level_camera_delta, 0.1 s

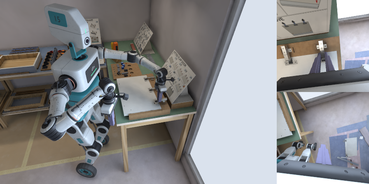R -138 748 632, 0 100 0, -19 0 -98, 0. L 177 952 1052, 0 100 0, 21 0 -98, 16. Base. Camera 1028, 1 64 77, 100 -1 0

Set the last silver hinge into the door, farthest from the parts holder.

L501503501500500500484 B500500500
